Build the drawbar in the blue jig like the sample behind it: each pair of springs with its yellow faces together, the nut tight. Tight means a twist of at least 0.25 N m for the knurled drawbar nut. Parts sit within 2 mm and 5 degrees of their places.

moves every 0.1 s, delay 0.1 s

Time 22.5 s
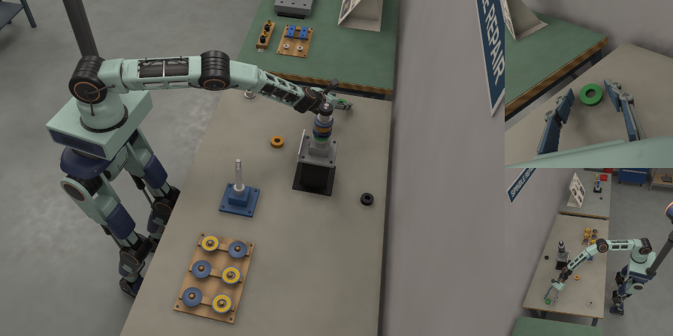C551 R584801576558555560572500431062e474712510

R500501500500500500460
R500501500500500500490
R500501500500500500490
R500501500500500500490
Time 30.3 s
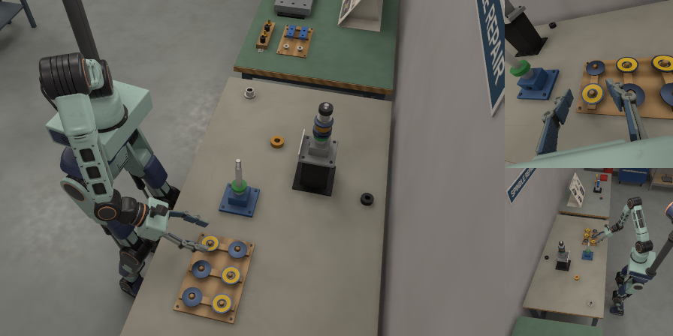C551 R465789421580560504504500400072e401662443

hold
hold
R508507501
R514515501
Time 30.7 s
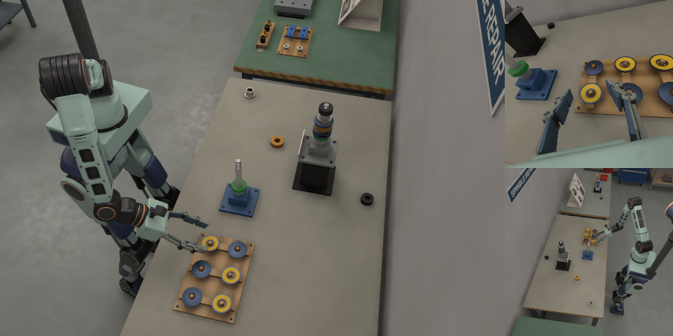C551 R465789421580560503504500400072e401662443

R511517501
R504514501499500500460
R500508500499500500460
R500503500500501500460
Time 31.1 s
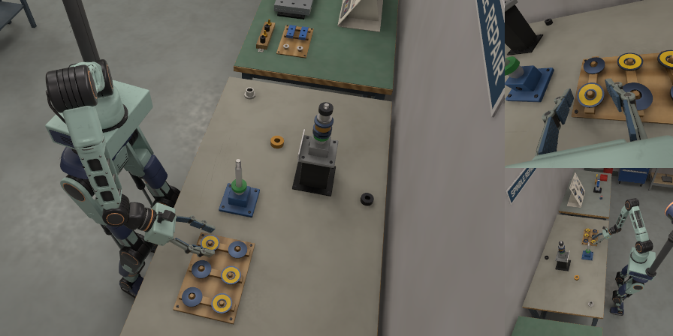C551 R469796421580559503504500400066e404668440

R500501500500501500460
R500500501500500500490
R500500500500500500490
R500500500500500500490
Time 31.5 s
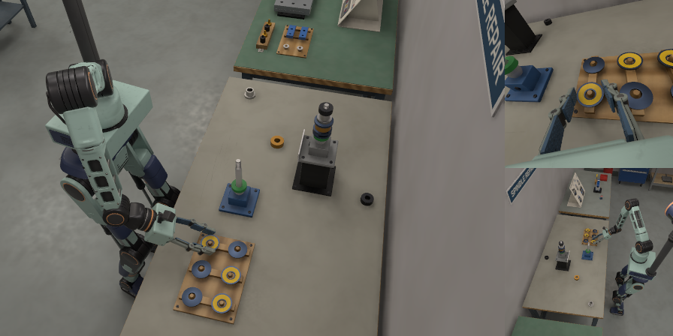C551 R469796421580559503503500400054e404668439

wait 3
R500495500
R500487501500499500500
R503475505500496501500
R506465511500493501500
